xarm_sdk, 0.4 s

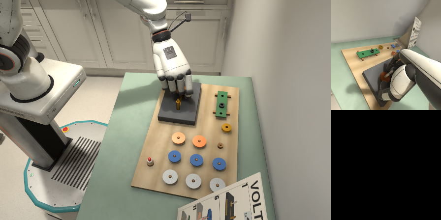R 655 142 51, 12 3 -99, 61 -79 4, 27, tips 23 32 155, 23 101 157, 9 62 105, -14 59 91, -31 57 81. Camera 829 -446 670, -25 59 -77, 94 33 -5
arm.set_servo_cartesian([654.9, 142.2, 51.1, 177.5, -6.4, 37.8])
arm.set_gripper_position(171)
arm.move_thumb(23.1, 32.5, 154.6)
arm.move_index(23.2, 100.7, 156.8)
arm.move_middle(8.7, 61.7, 104.9)
arm.move_ring(-14.5, 59.0, 91.1)
arm.move_little(-31.2, 56.7, 81.1)

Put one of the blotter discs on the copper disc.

arm.set_servo_cartesian([645.2, 106.8, 97.1, 177.5, -6.4, 37.9])
arm.set_gripper_position(154)
arm.move_thumb(23.1, 33.9, 154.6)
arm.move_index(23.4, 98.5, 156.8)
arm.move_middle(8.7, 61.7, 106.1)
arm.move_ring(-14.5, 57.0, 93.4)
arm.move_little(-30.1, 55.8, 84.5)
